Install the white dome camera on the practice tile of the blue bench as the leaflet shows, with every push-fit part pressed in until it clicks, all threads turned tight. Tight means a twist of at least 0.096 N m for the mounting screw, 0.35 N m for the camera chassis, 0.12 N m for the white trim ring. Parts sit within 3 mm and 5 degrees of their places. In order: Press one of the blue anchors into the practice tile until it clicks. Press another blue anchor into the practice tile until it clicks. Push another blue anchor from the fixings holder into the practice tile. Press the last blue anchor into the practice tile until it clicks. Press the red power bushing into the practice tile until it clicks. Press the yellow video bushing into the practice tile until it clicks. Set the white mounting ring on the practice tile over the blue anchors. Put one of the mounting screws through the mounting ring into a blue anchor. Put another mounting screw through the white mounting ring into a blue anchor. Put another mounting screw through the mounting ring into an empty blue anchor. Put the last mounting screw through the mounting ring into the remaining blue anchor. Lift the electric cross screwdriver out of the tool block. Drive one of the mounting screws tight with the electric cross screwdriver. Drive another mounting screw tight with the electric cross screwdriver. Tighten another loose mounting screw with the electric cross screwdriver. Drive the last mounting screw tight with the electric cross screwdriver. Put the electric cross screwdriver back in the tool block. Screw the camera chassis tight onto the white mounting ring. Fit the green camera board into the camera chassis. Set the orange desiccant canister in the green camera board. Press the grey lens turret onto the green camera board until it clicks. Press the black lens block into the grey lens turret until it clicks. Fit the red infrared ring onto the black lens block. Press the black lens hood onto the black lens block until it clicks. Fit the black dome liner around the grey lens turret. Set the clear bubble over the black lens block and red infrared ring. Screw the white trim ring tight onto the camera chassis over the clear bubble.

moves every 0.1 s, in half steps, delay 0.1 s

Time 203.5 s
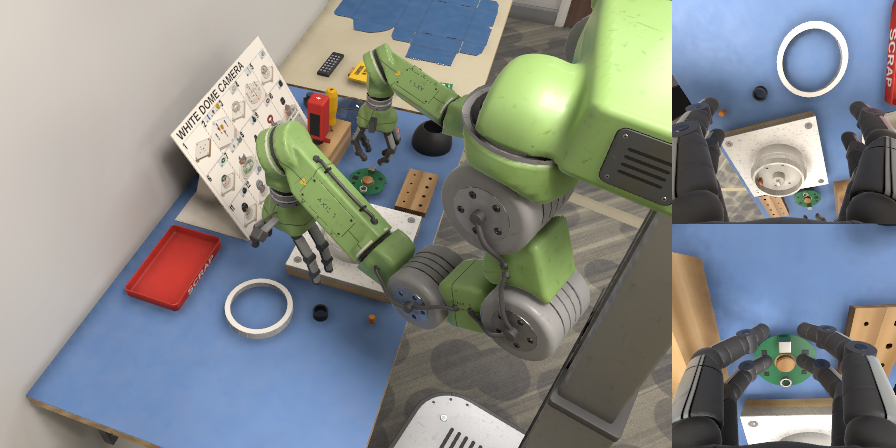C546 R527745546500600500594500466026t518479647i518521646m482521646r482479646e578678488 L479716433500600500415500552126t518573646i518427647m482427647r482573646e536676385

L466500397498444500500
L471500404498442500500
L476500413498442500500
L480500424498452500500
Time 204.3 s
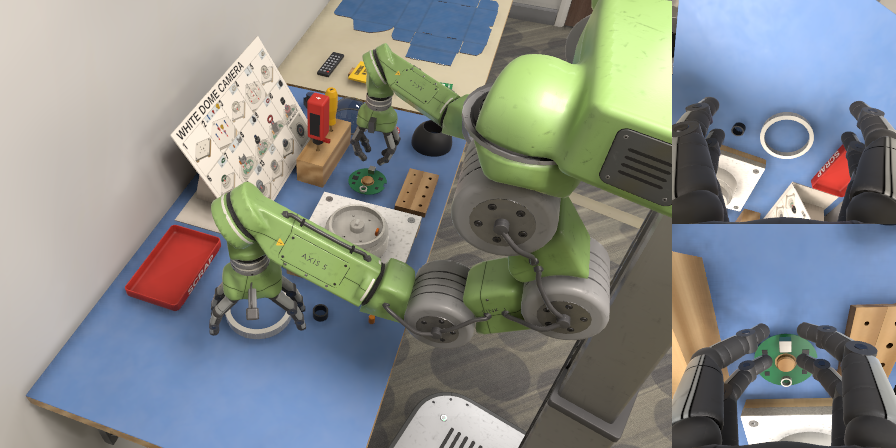C546 R527745546500600500594500466026t518479647i518521646m482521646r482479646e578678488 L468717401500600501400500492126t518573646i518427647m482427647r482573646e539675379

hold
hold
hold
hold
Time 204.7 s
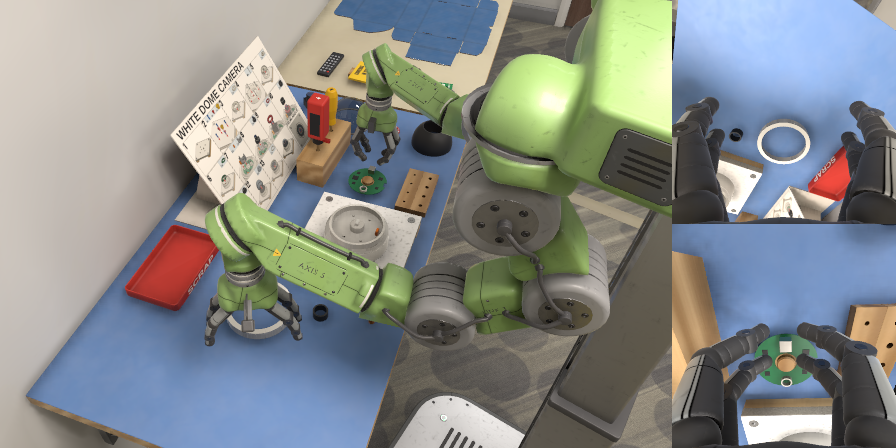C546 R527745546500600500594500466026t518479647i518521646m482521646r482479646e578678488 L467718398500600501400500492126t518573646i518427647m482427647r482573646e539675379

hold
L502500501
hold
hold
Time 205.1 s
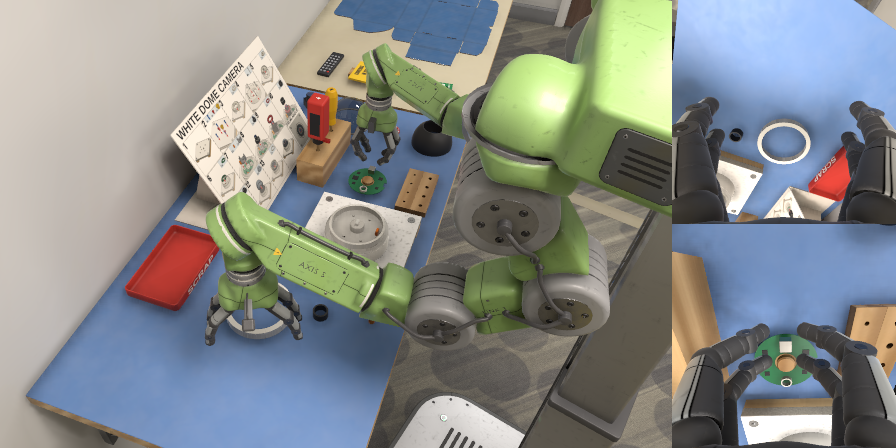C546 R527745546500600500594500466026t518479647i518521646m482521646r482479646e578678488 L467718399500600501400500492126t518573646i518427647m482427647r482573646e539675379

hold
R504516499
R504532501
R504536501
R502530500500500500500
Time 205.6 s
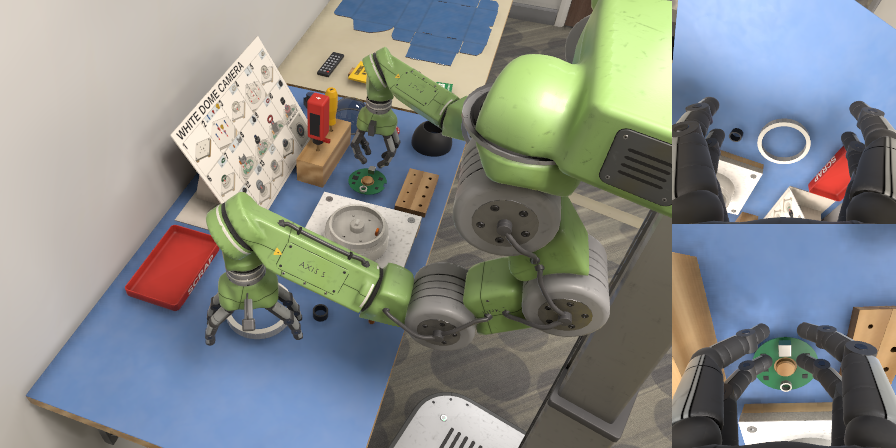C546 R528750546500600500594500466026t518479647i518521646m482521646r482479646e578679488 L467718399500600501400500492126t518573646i518427647m482427647r482573646e539675379

R502518500
hold
hold
hold
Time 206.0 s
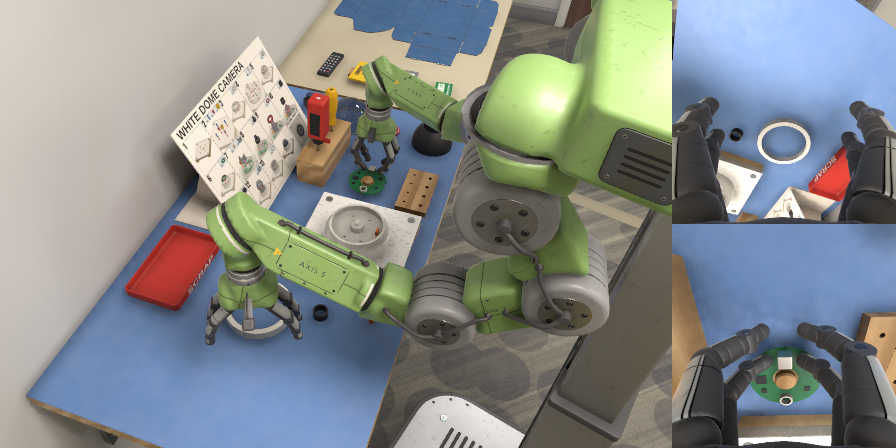C546 R528753546500600500594500466026t518479647i518521646m482521646r482479646e578679488 L467718399500600501400500492126t518573646i518427647m482427647r482573646e539675379

hold
Rt500504499i500498500m500498500r500502500
Rt500506499i500496500m500495500r500504500
Rt500506500
Rt500504500i500496500m500495500r500504500
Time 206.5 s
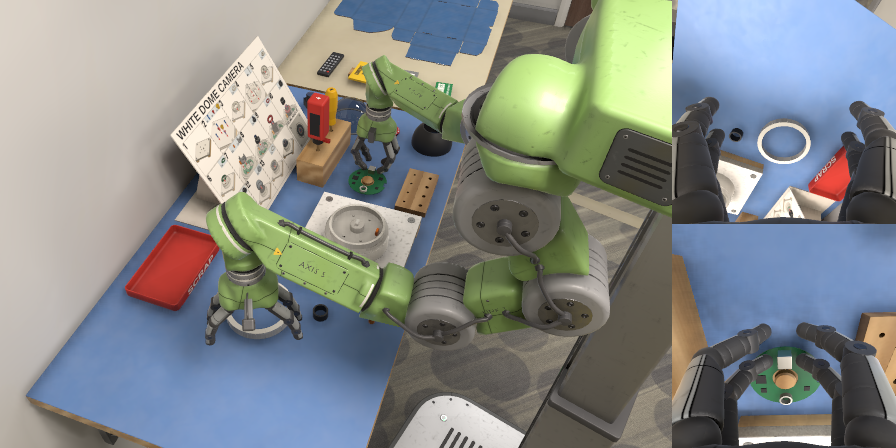C546 R528753546500600500594500466020t518483646i518519646m482518646r482481646e578679488 L467718399500600501400500492126t518573646i518427647m482427647r482573646e539675379

Rt500504500i500496500m500495500r500504500
Rt500505500i500496500m500495500r500504500
Ri500496500m500495500r500504500
Rt500504500i500496500m500500499r500499500
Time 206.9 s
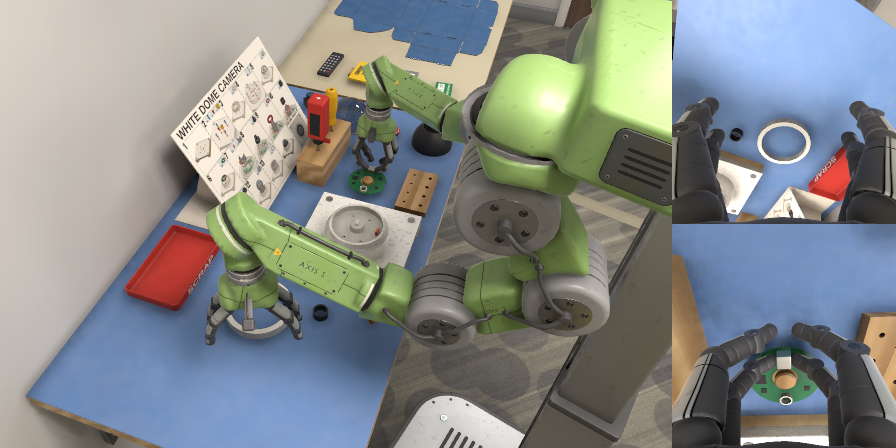C546 R528752546500600500594500466010t518488646i518514646m482514647r482484647e578679488 L467718399500600501400500492126t518573646i518427647m482427647r482573646e539675379

Rt500505500i500496500m500500499r500499500
Ri500496500
Rt500505500i500496500
Ri500496500
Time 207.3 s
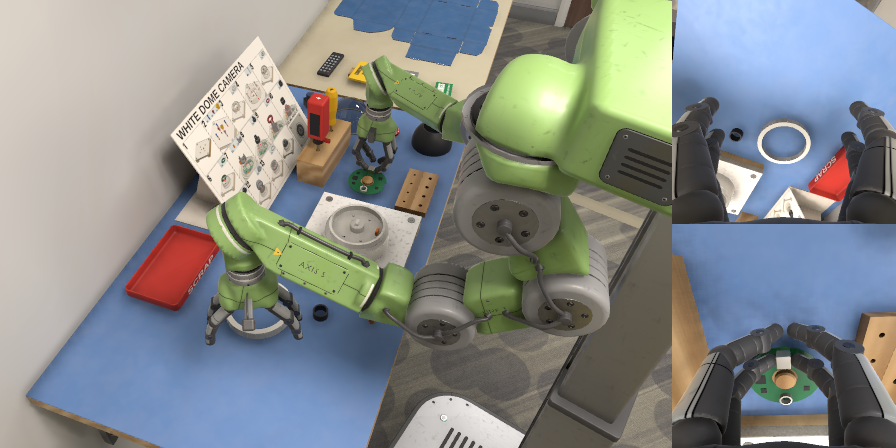C546 R528753546500600500594500466001t518493646i518510646m482515646r482483647e578679488 L467718399500600501400500492126t518573646i518427647m482427647r482573646e539675379

Ri500496500m500501500
Ri500495500
R501494498t500504498i500494497m500494498r500507498
R501478498i500495497m500494498r500506498
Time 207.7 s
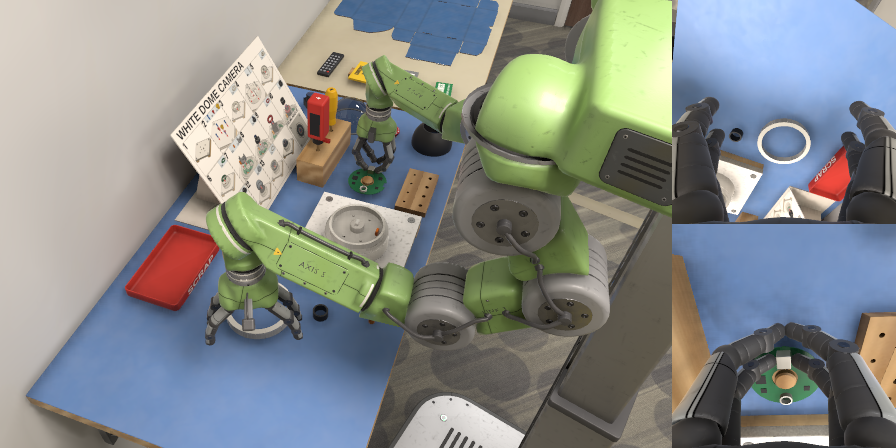C546 R528752546500600500594500466000t518495647i518508647m482515646r482484647e578679488 L467718399500600501400500492126t518573646i518427647m482427647r482573646e539675379

R501458496r500506498
R498440482
R495430462
R492430438
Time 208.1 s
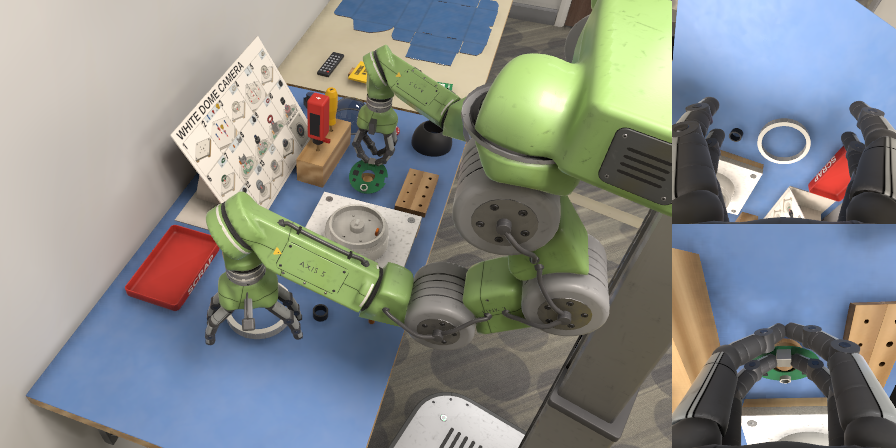C546 R527741543500600501594501466000t518496646i518508646m482514646r482485646e580678485 L467718399500600501400500492126t518573646i518427647m482427647r482573646e539675379

R487438419
R484448405
R483454399
R484460395
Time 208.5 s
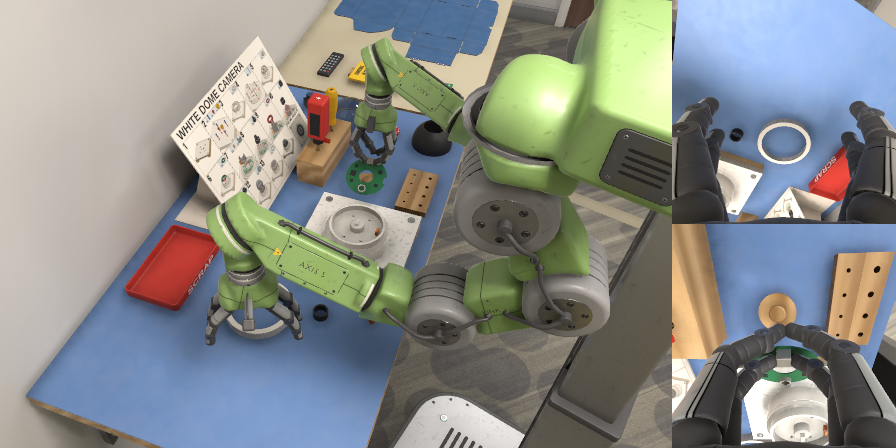C546 R524730525499600501594501466000t518496646i518508646m482514646r482485646e583677475 L467718399500600501400500492126t518573646i518427647m482427647r482573646e539675379

R484464395
R484468395i500496499
R484476397t500503499
R486496405
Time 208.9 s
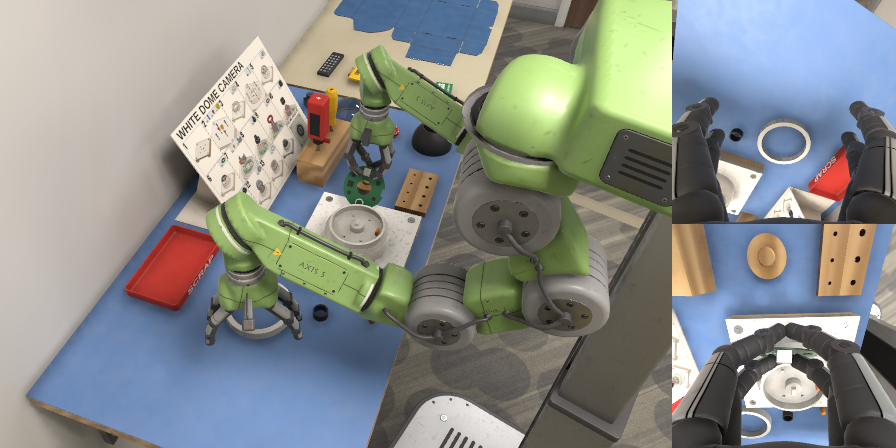C546 R520723504499600501594501466000t518496646i518508647m482513646r482485646e587677467 L467718399500600501400500492126t518573646i518427647m482427647r482573646e539675379

R490514420i500496498
R495524450 L502498500
R499528478
R501522494m500499500
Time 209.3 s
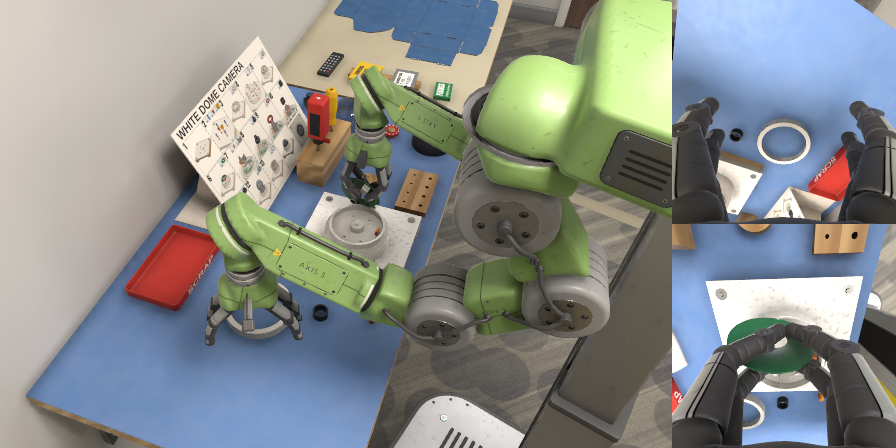C546 R519727492500600501594500466000t518496647i518508646m482510645r482489645e589679463 L467718399500600501400500492126t518573646i518427647m482427647r482573646e539675379

R501514498
R501506498t500502498
hold
R502500500
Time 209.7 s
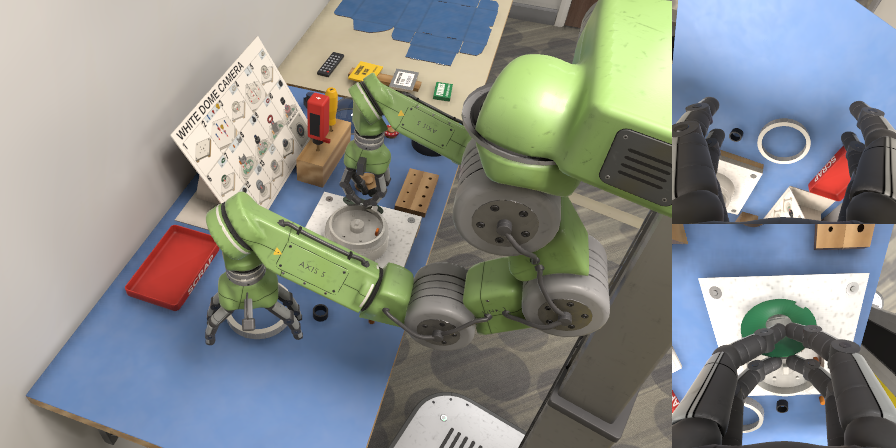C546 R518729492500600500594500466000t518495646i518508646m482509645r482490645e589680463 L467718399500600501400500492126t518573646i518427647m482427647r482573646e539675379

hold
hold
hold
hold
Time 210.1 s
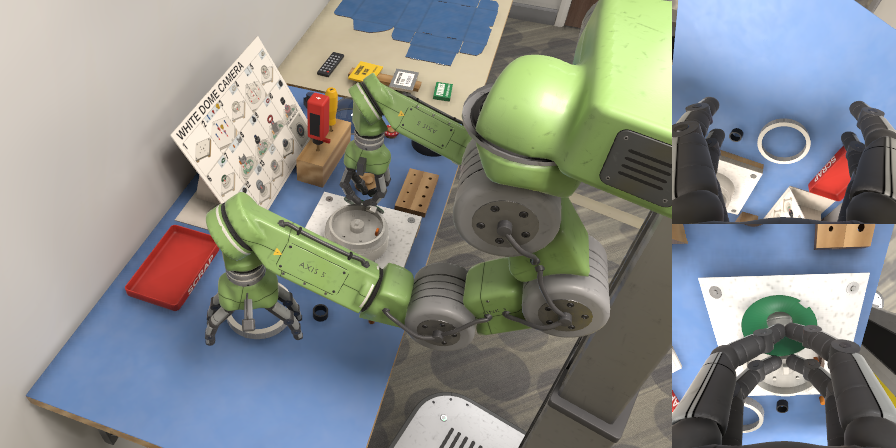C546 R518729492500600500594500466000t518495646i518508646m482509645r482490645e589680463 L467718399500600501400500492126t518573646i518427647m482427647r482573646e539675379

hold
R504500499
hold
hold
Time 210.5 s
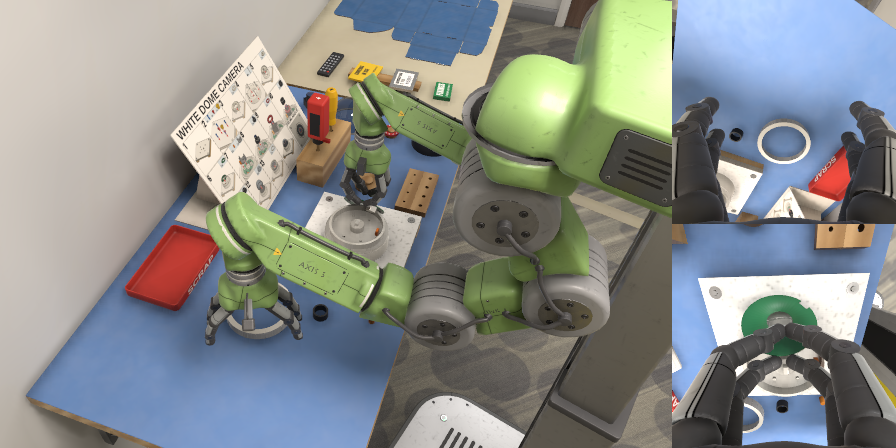C546 R519730492500600500594500466000t518495646i518508646m482509645r482490645e589680463 L467718399500600501400500492126t518573646i518427647m482427647r482573646e539675379

hold
R502478501t500499501i500498501m500499502r500501502 L509500514500496498500t500493501i500505500m500505500r500494500
R504458501 L517502529501490496500t500488501i500511500m500511500r500489500
R508460500500508500500m500498501r500502501 L522502542503486493500t500488500i500511500m500511500r500488500
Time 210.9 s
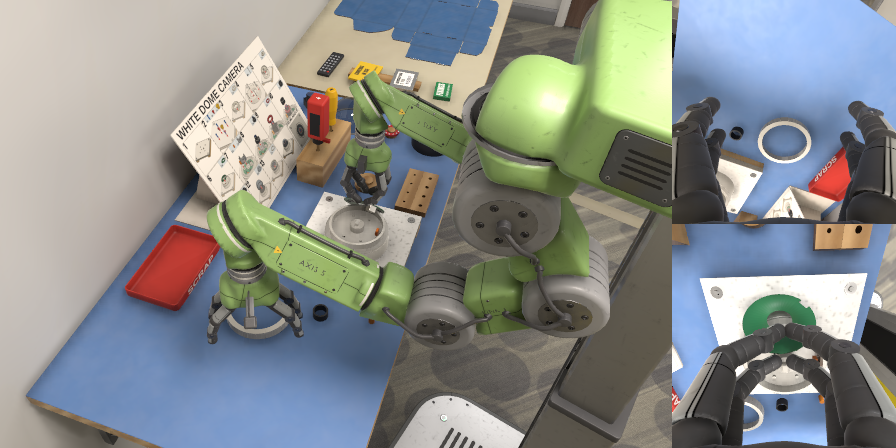C546 R519726492500600500594500466000t518494647i518508647m482509646r482490646e589678463 L469718402502600501401502489119t518567647i518433647m482432647r482567647e539674379

R513478503500516500500m500496500r500504500 L526502551504484493500t500491500i500511500m500511500r500489500
R521502520500526500500t500501499i500498499m500495500r500505500 L533504562504482491500t500494500i500511500m500511500r500489500
R530522540500534498500t500502499 L537506569504478489500t500496500i500511500m500511500r500488500
R539526554500538498500t500507497i500489495m500492496r500508496 L538506575505476486500t500496500i500511500m500511500r500488500
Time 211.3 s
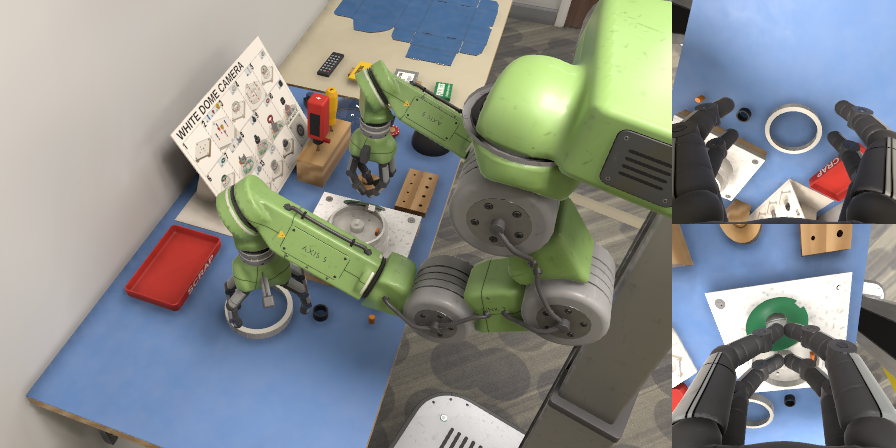C546 R523725496500600500587500450000t518493647i518507647m482506647r482493647e591679464 L475719414508600503403508476094t518557647i518446647m482446647r482553647e539671380

R545518559500540500500t500518490i500474484m500476485r500524485 L539506577505476486500t500494500i500511500m500511500r500488500e491496512
R551512552500540500500t500513493i500480490m500483490r500517490e521506501 L539504577506476488500t500492500i500511500m500511500r500488500e491502514
R555508543500540500500t500505498i500492497m500494497r500506497e524502497 L540506575507476488500t500491500i500511500m500511500r500488500
R558504538502540500500t500502499i500496499m500498499r500502499e525502494 L540504575507476486500t500491500i500511500m500511500r500488500
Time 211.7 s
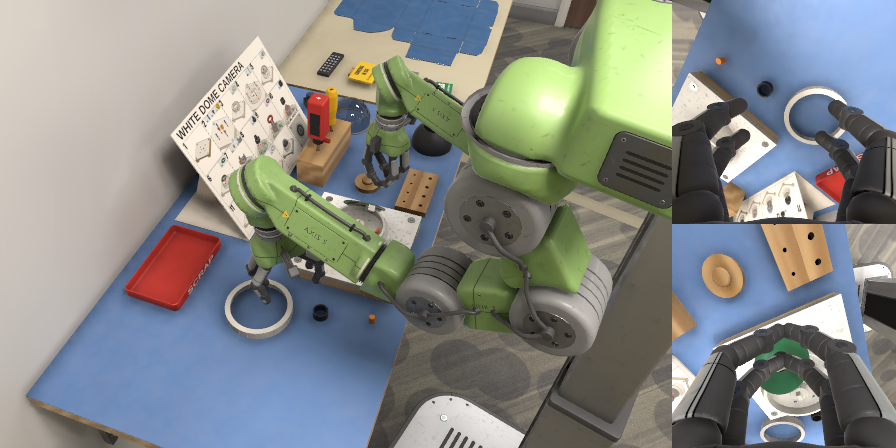C546 R532728507500600499569500428000t518495646i518506646m482505646r482494646e595681464 L483720431515598509410518460074t518549647i518459647m482458647r482539647e537670383

R559508533502540500500i500496498r500502499e525508492 L540508575505476486500t500491500i500512500m500512500r500488500e490504519
R551516525502538500500t500502499 L539504577506476488500t500491500i500512500m500512500r500488500e490506519
R541524519500538498500t500502498m500497498e511510495 L539506577507476488500t500490500i500513500m500513500r500488500e492508518
R538528524500536498500e511512495 L538506575507476486500t500488500i500513500m500513500r500488500e496502509
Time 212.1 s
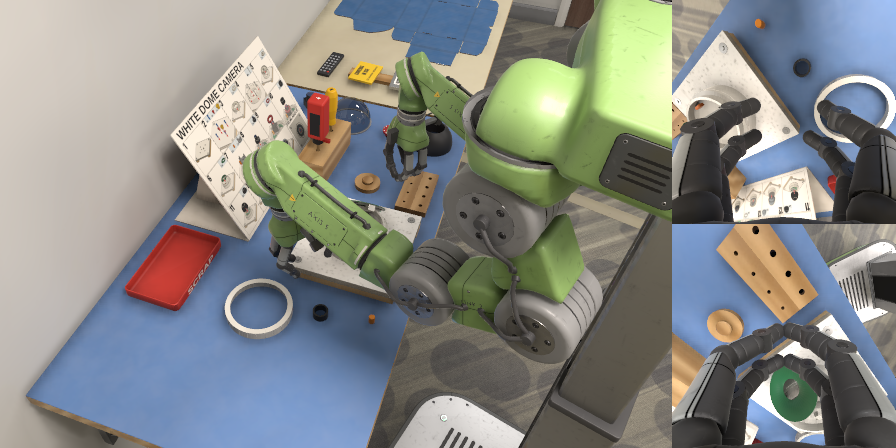C546 R543732513500600499546500411000t518494646i518506646m482506646r482493646e599683462 L491722447522596515420527446049t518537647i518472647m482472647r482526647e535671387

R543524535502534500500e504504499 L538506575507476486500t500488500i500513500m500513500r500489500e492502520
R554516545502528500500 L538506575505476486500t500487500i500506500m500506500r500494500
R559506550500520500500 L539504577506474488500t500487499i500505499m500506499r500496499
R548506540500510500500 L540506575506474488500t500496499i500507498m500507498r500494498
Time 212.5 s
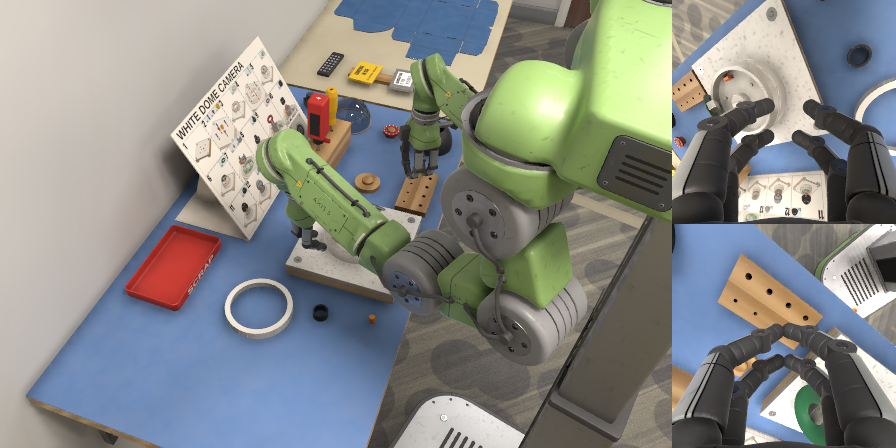C546 R553735522500600500527500404000t518493646i518506646m482506646r482493646e601684463 L499723463528593522434536434023t518522647i518483647m482482647r482516647e533671392

R532508523 L540506575507476488500t500489495i500520492m500521492r500481492
R517508510 L538506573507476488500t500496500i500501500m500501500r500500501
R510506506 L534506568506476488500t500493498i500507497m500507497r500494497
R505502503 L530506559506480490500t500487495i500513493m500515492r500485492
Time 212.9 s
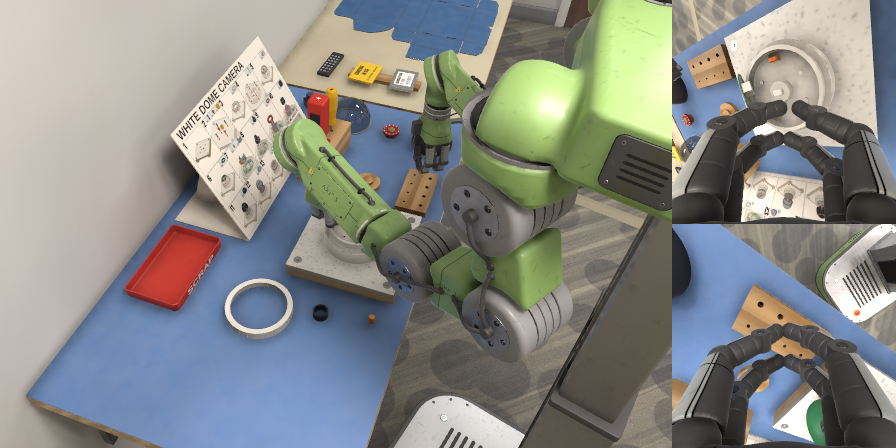C546 R558737526500600499525499403000t518493646i518506646m482506646r482493646e601684463 L507725479531590530450543425006t518514645i518492644m482491645r482509645e533672398

R502500501 L524504552506484492500t500501501i500493502m500494502r500506502
Ri500497499 L519502539505488495500t500504503
L514500525503490495500
L509500512
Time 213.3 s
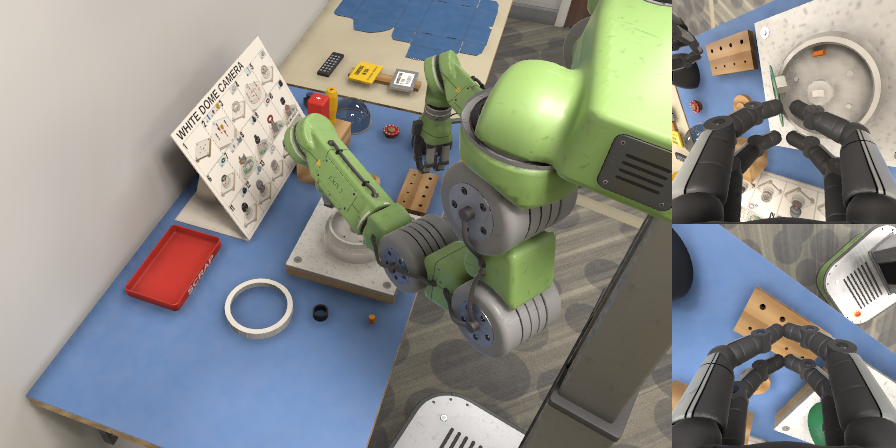C546 R558737527500600500526500403000t518493646i518506646m482506646r482493646e601684463 L512725489533588536460547421012t518515646i518486646m482486646r482514646e533672401

L504500507502496500500i500498501
L503500503502498500500
hold
hold
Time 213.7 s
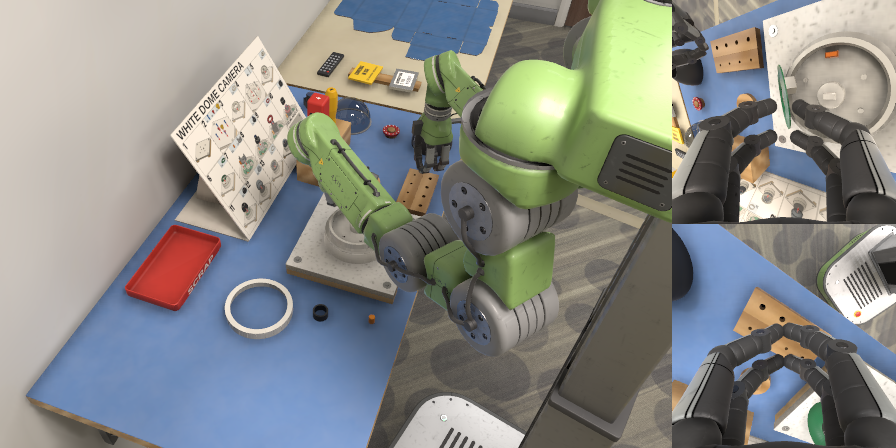C546 R558737527500600500526500403000t518493646i518506646m482506646r482493646e601684463 L512726490533587537461548421014t518515647i518485647m482485646r482515647e533672401

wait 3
R501498496
L499498496
hold
hold
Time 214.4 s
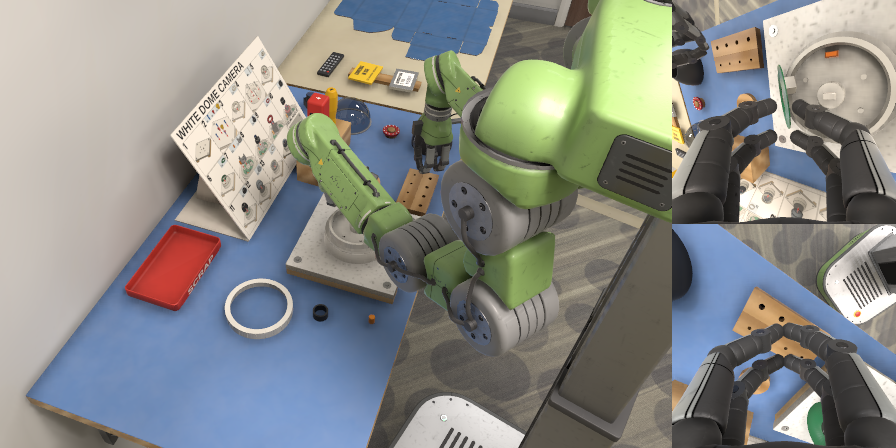C546 R558737526500600500526500403000t518493646i518506646m482506646r482493646e601684463 L512726489533587537461548421014t518515647i518485647m482485646r482515647e533672401

hold
L501502498499496496500
L501506498500494490500
L502508500499492486500
L500510500499490486500
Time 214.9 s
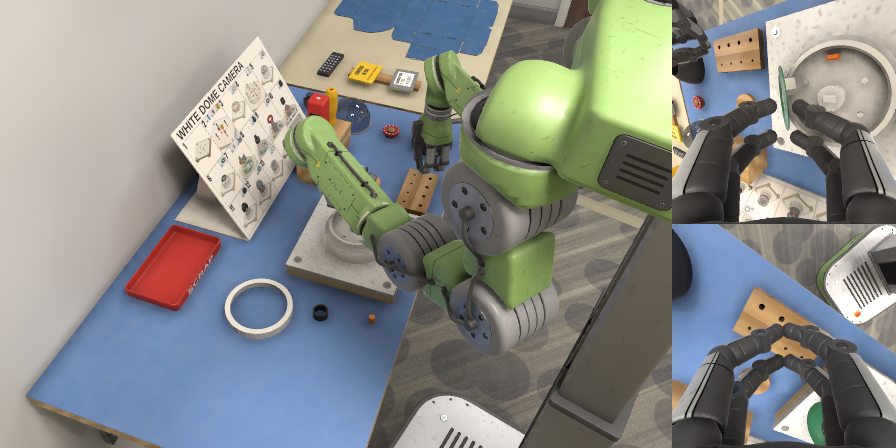C546 R558737526500600500526500403000t518493646i518506646m482506646r482493646e601684463 L512727490537585537468549419014t518515647i518485647m482485646r482515647e532672402

L502512500499490486500
L502512500499492488500
L504512501500496492500
L507514503
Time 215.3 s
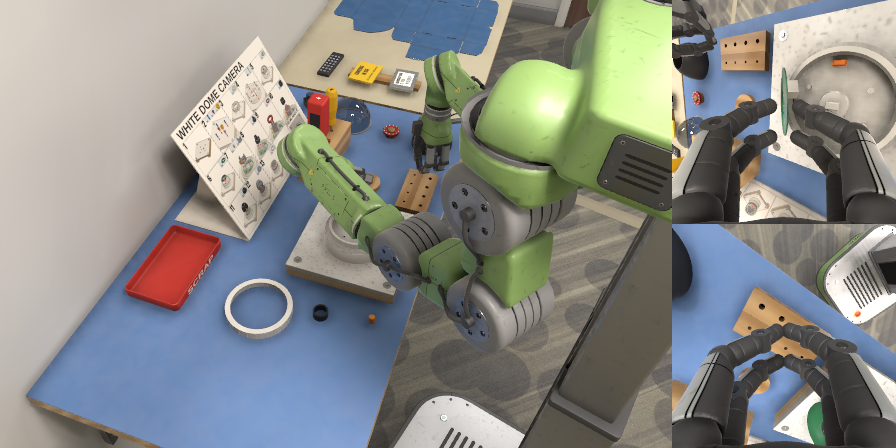C546 R558737526500600500526500403000t518493646i518506646m482506646r482493646e601684463 L513729490542582539476551417014t518515647i518485647m482485646r482515647e530673402

Rt500502499 L507512504
L507510504
L507508503
L506506501
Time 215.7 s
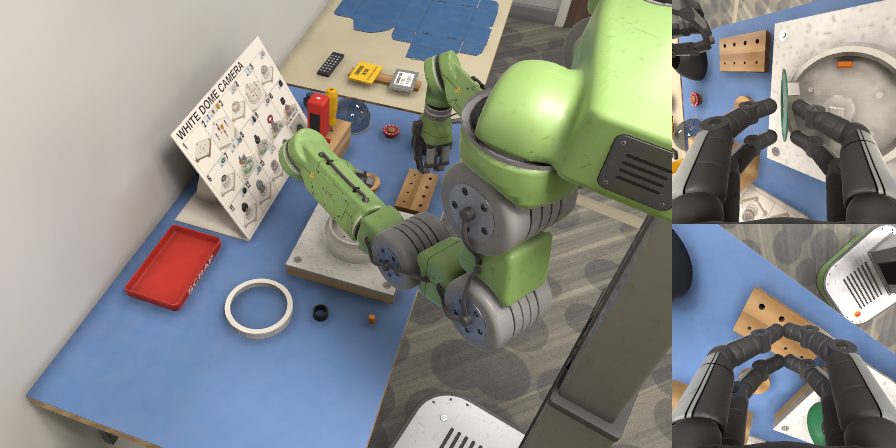C546 R558737526500600500526500403000t518493646i518506646m482506646r482493646e601684463 L514732492542582539476551417014t518515647i518485647m482485646r482515647e530674403

hold
hold
hold
Lt500495500i500505500m500504500r500495500
hold
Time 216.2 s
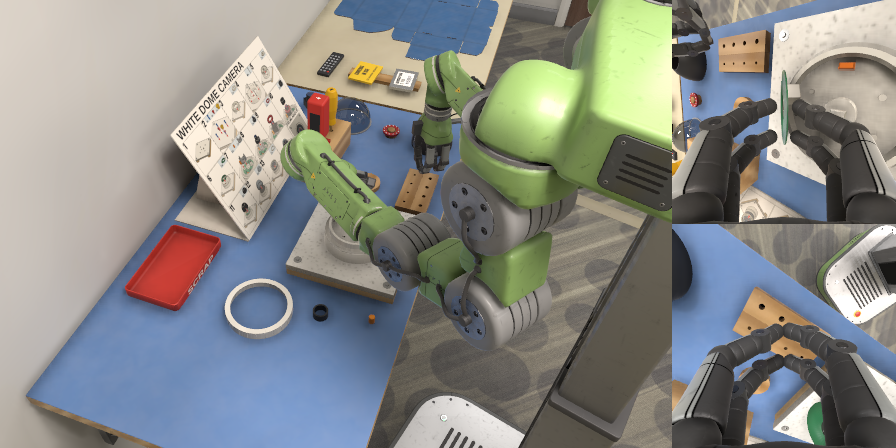C546 R558737526500600500526500403000t518493646i518506646m482506646r482493646e601684463 L514732492542582539476551418013t518514647i518486647m482486646r482515647e531674403

Rm500496499 Lt500495500i500505500m500505500r500495500
Lt500495500i500505500m500505500r500495500
Lt500495500i500505500m500505500r500495500
Lt500500499i500501500m500505500r500495500
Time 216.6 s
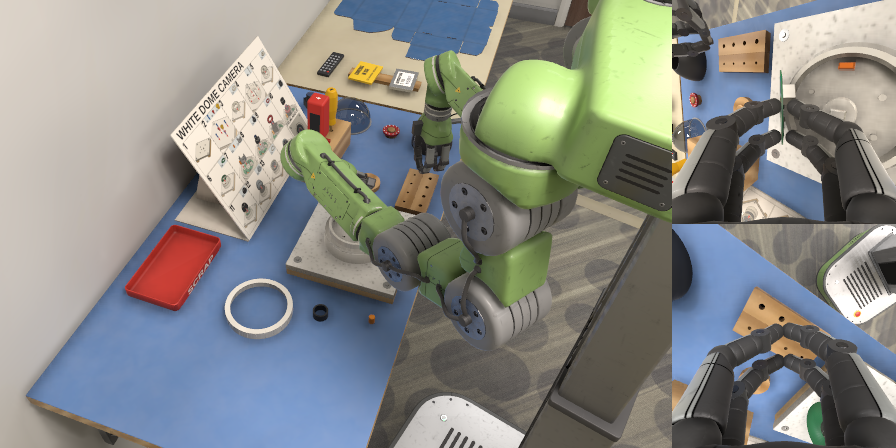C546 R558737526500600500526500403000t518493646i518506646m482506646r482493646e601684463 L514732491542582539476551418003t518509648i518490648m482492647r482508647e531674403

Lt500497499i500503499m500501499r500498499
Lt500492496i500511495m500508496r500492496
Lt500487494i500517491m500515492r500485491
Ri500496498 Lt500484492i500521489m500519490r500481490
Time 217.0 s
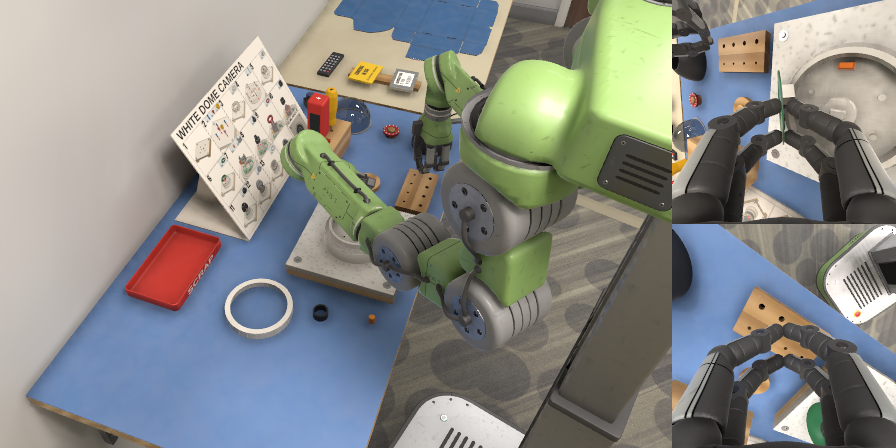C546 R558737526500600500526500403000t518493646i518506646m482506646r482493646e601684463 L514732492542582539476551418001t518509647i518492646m482493646r482507646e531674403

L500498500m500517491
L500494500i500518492m500516492
L502486501
L503478503i500517492
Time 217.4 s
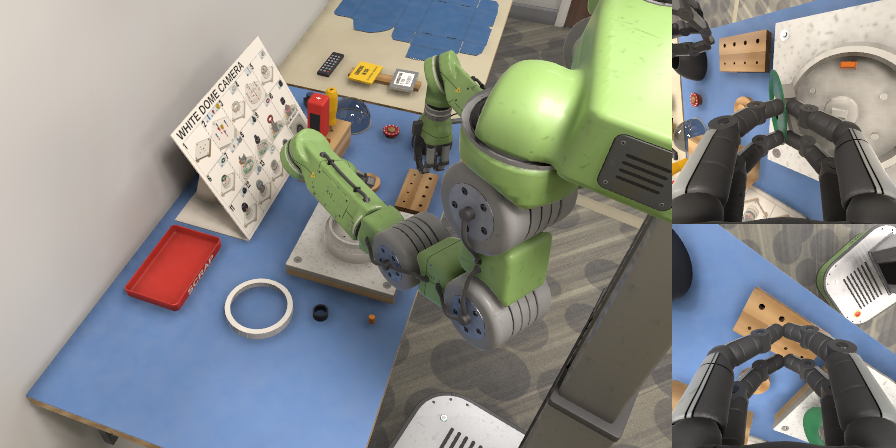C546 R558737526500600500526500403000t518493646i518506646m482506646r482493646e601684463 L514731492542582539476551418000t518509647i518493646m482494645r482507646e530673403

L503468503
L503460503
L502454500
Ri500497499 L500450500
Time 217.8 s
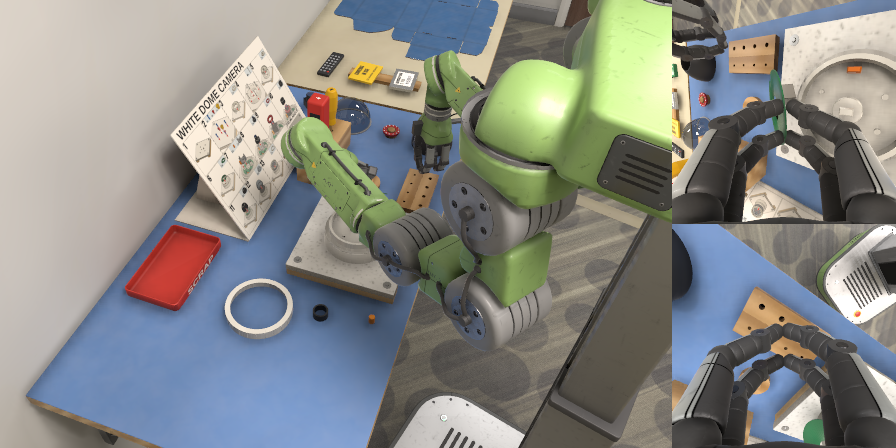C546 R558737526500600500526500403000t518493646i518506646m482506646r482493646e601684463 L515724493541582539476551418000t518509647i518493646m482494645r482507646e531671404

L500460498
L501478498
L501494498
hold
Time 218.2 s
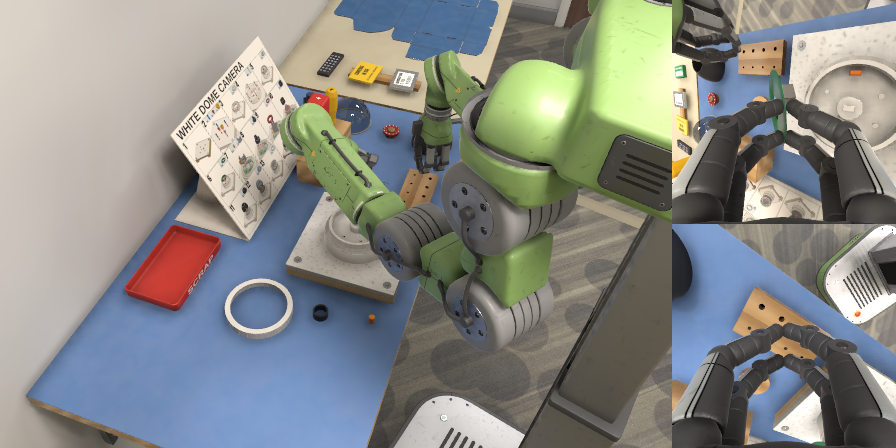C546 R558737526500600500526500403000t518493646i518506646m482506646r482493646e601684463 L515719493542582539476551418000t518509647i518493646m482494645r482507646e530669404

hold
L491484490
L477468479
L457464465495502503500
L439474451489504507500
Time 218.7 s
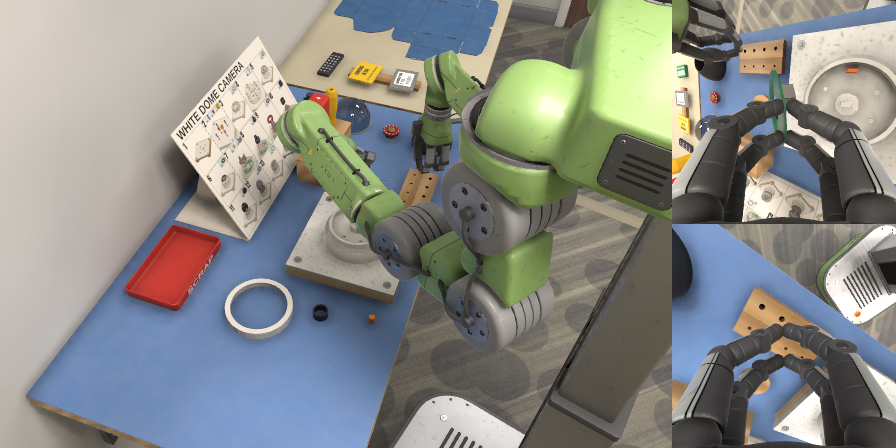C546 R558737526500600500526500403000t518493646i518506646m482506646r482493646e601684463 L511715491541582539476551417000t518509647i518493646m482494645r482507646e529666403

L424480440486506509500
L417488433484508510500
L414492430484508512500
L415498425482508512500
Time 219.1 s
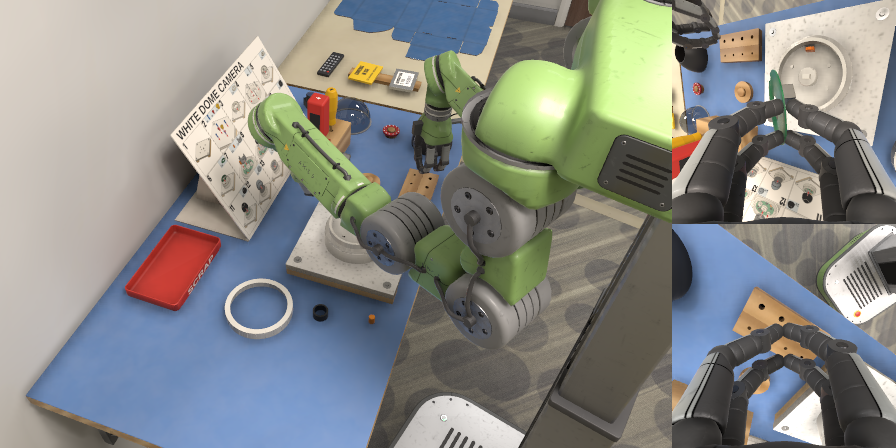C546 R558737526500600500526500403000t518493646i518506646m482506646r482493646e601684463 L495712478538588529469541414000t518509647i518493646m482494645r482507646e523662403

L422502420481508515500
L429508414475510518500t500483492i500516493m500515493r500481490
L440514409467514526500
L450520407461518534500
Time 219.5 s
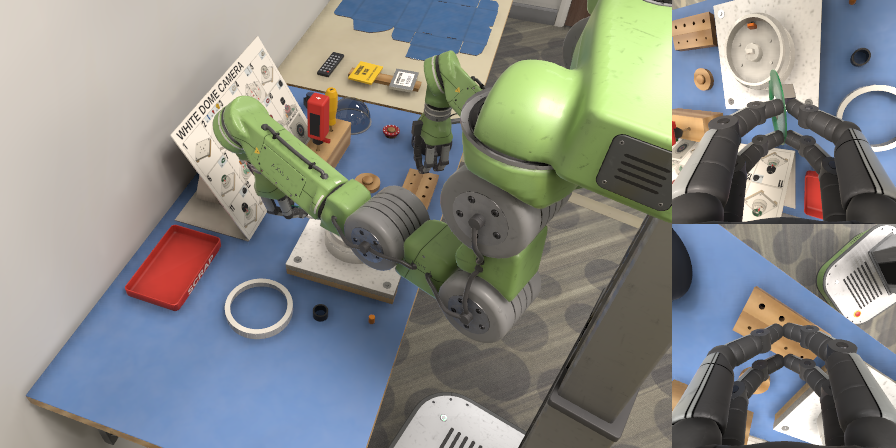C546 R558737526500600500526500403000t518493646i518506646m482506646r482493646e601684463 L479713461529595513460524412000t518509647i518493646m482494645r482507646e519660402

L459526403457520537500
L465530401455520537500
L467534401455520537500
Rt500503499 L465534401456520539500
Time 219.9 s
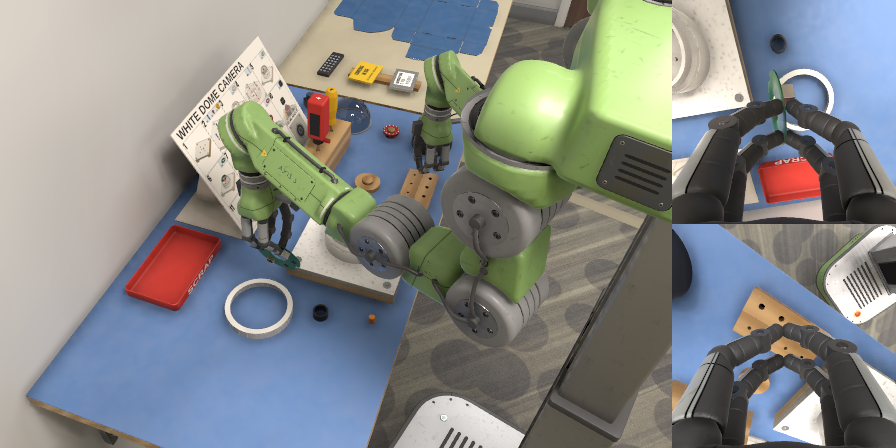C546 R558737526500600500526500403000t518493646i518506646m482506646r482493646e601684463 L468720438500598479446482418000t518509647i518493646m482494645r482507646e524666399

L459534403460520538500
L455532404462520540500
L451532405464518539500
L450530407464518541500t500487493i500516492m500516492r500480489
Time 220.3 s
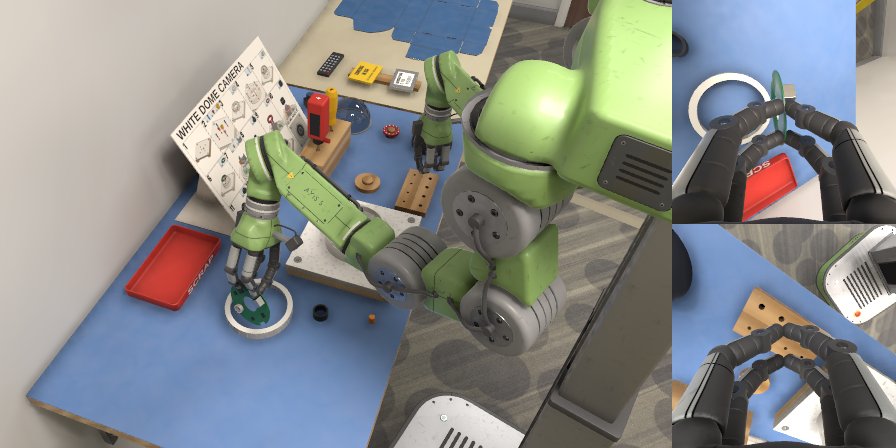C546 R558737526500600500526500403000t518493646i518506646m482506646r482493646e601684463 L460725420475587458445452432000t518506646i518493646m482494645r482506646e531678392

L448530407463520544500
L449530413461520544500
L456528424468518538500
L463526439476514528500
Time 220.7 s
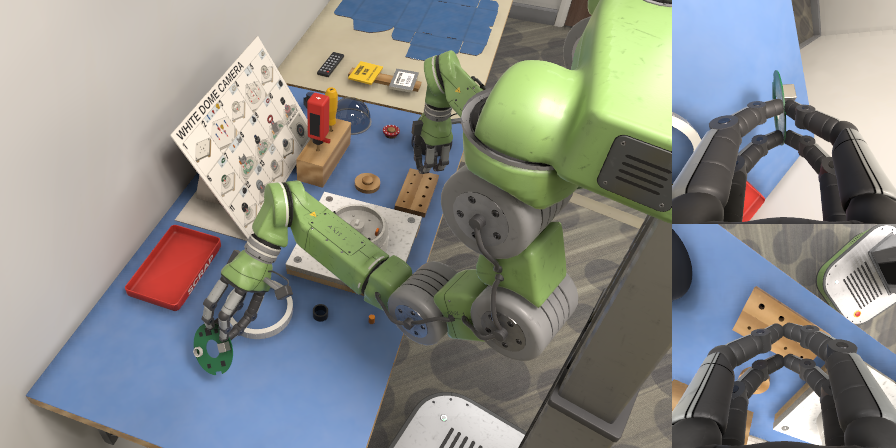C546 R558737526500600500526500403000t518493646i518506646m482506646r482493646e601684463 L448731402448564443455423455000t518506646i518493646m482494645r482506646e538687385

L473528455486510518500
L483530469
L492526483
L499522494
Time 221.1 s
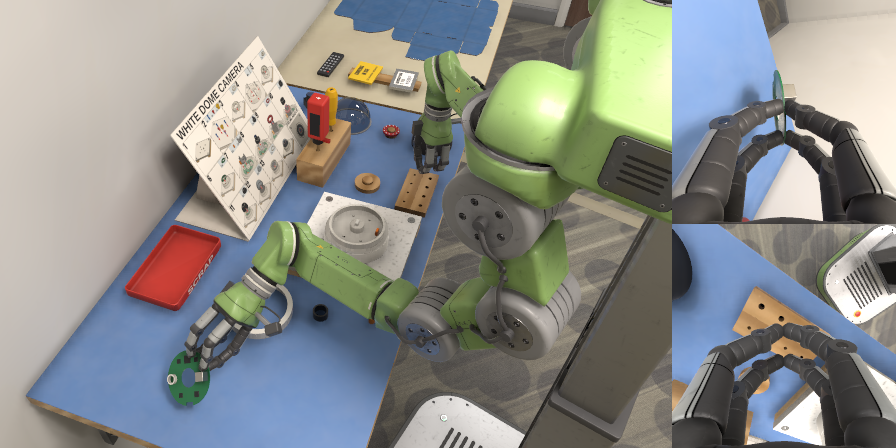C546 R558737526500600500526500403000t518493646i518506646m482506646r482493646e601684463 L442737393439553441461415463000t518506646i518493646m482494645r482506646e540689383

L501516498
L502512500
hold
L502502500
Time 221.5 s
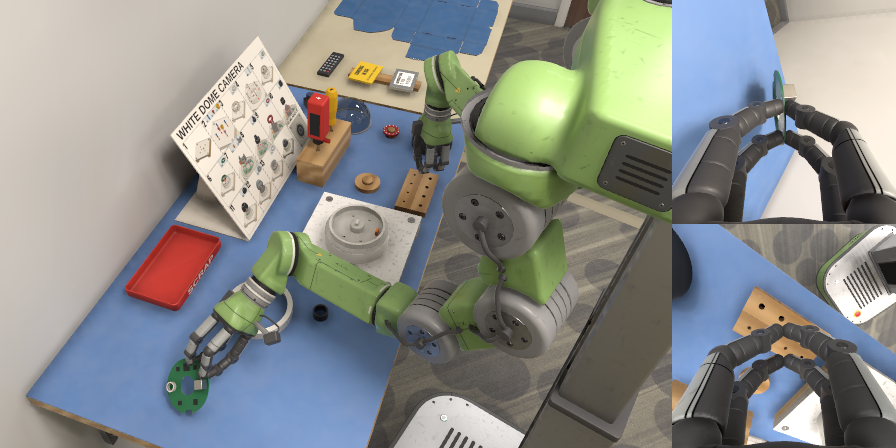C546 R558737526500600500526500403000t518493646i518506646m482506646r482493646e601684463 L442740393439553441461415464000t518506646i518493646m482494645r482506646e540690383

hold
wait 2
L500506498
L500512498
L502514500
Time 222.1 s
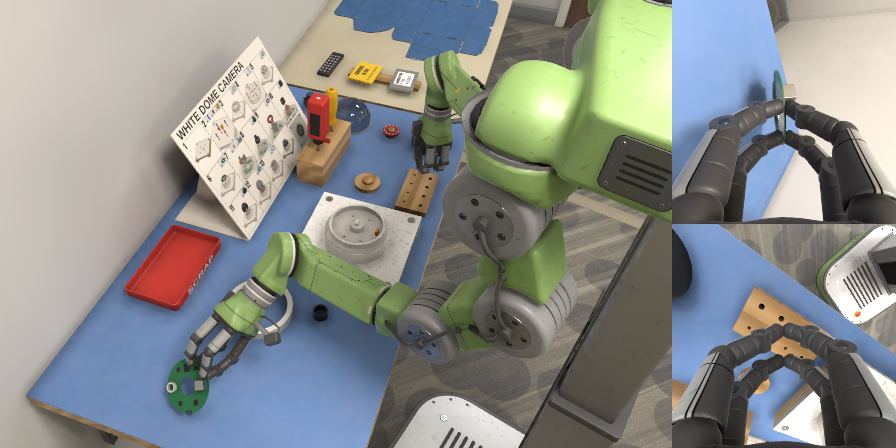C546 R558737526500600500526500403000t518493646i518506646m482506646r482493646e601684463 L442741393438553442461415464000t518506646i518493646m482494645r482506646e539690383

L502512500
L502508500
L501506498
hold
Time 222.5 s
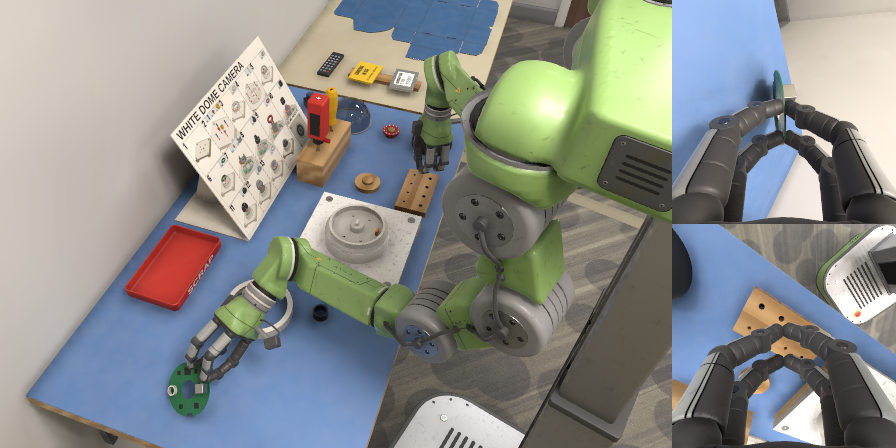C546 R558737526500600500526500403000t518493646i518506646m482506646r482493646e601684463 L442743393438553442462415464000t518506646i518493646m482494645r482506646e539691383

L502502500
hold
hold
hold
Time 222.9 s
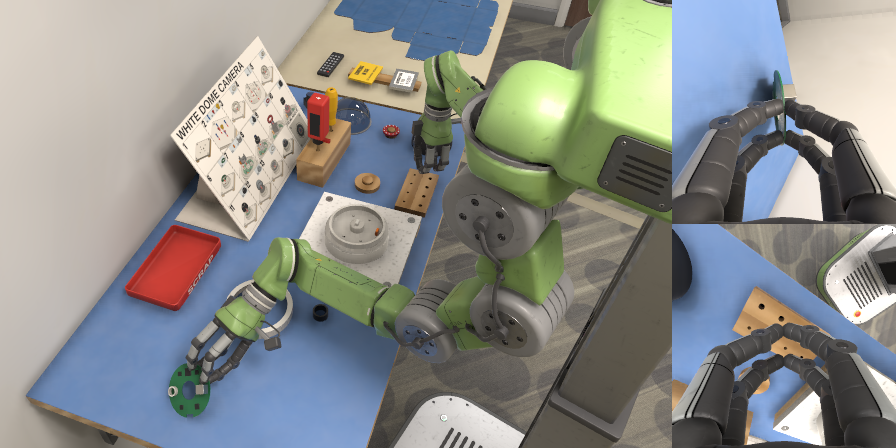C546 R558737526500600500526500403000t518493646i518506646m482506646r482493646e601684463 L442744393438553442461415464000t518506646i518493646m482494645r482506646e539691383

Rt500502499 Lt500494497i500508497m500509496r500490495
Lt500500501i500501500m500501500r500499500
Lt500501500i500499500m500499500r500501500
Lt500501500i500498500m500498500r500501500
Lt500502499i500498499m500498499r500502499
